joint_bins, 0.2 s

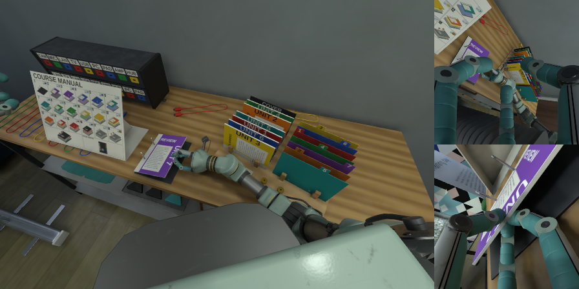R joints 18 12 -35 80 -95 33 -85, 541 57 34, 51 84 -17, -8 -16 -98, 0, tips 0 -10 146, 5 5 145, -5 5 145. L joints 82 85 -62 110 -76 61 -39, 491 339 430, 58 -65 -49, 38 -31 87, 40, tips 0 28 147, 24 -14 146, -24 -14 146. Torso joints 424. Base. Head -13 52. Camera 98 -14 652, 60 -14 -79, -23 -97 0

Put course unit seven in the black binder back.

128 128 128 128 127 128 129 63 128 123 133 133 132 136 122 132 136 128 128 128 128 128 128 128 73 128 128 128 128 128 128 128 128 128 128 128 128 128 128 128
